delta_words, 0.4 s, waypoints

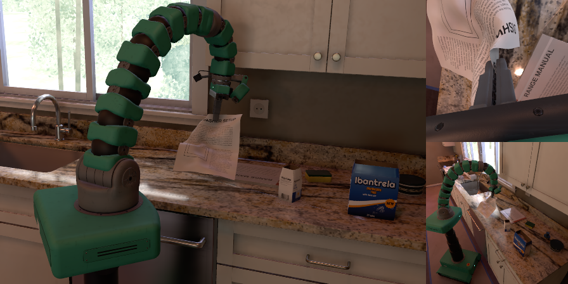R 18 340 1633, -12 99 -4, -20 2 98, 2. Camera 619, 1 26 97, 100 -3 0

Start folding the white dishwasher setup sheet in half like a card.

R left 52 up 11 away 9 tipnear 1 ccw 13 close 1
